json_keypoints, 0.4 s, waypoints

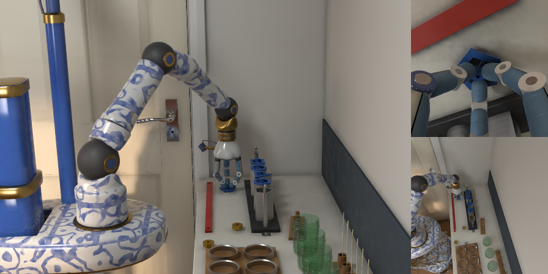R 412 358 24, 0 -1 -100, 83 55 0, 9, tips 0 -14 147, 10 5 146, -10 6 147. Base. Camera 361 -1640 720, -1 97 -26, 100 0 -3
{"arm": {"points": [411.9, 358.4, 143.9, 400.0, 349.6, 24.0, 424.2, 365.8, 23.9], "thumb": [0.0, -13.9, 146.8], "index": [10.4, 5.5, 146.4], "middle": [-10.5, 5.9, 146.9]}, "base": [0.0, 0.0, 0.000]}

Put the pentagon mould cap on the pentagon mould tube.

{"arm": {"points": [412.0, 358.6, 149.5, 403.8, 352.4, 29.5, 420.4, 363.5, 29.5], "thumb": [0.0, -4.5, 141.9], "index": [0.2, 0.1, 140.7], "middle": [0.7, -0.7, 140.6]}, "base": [0.1, 0.2, 0.000]}
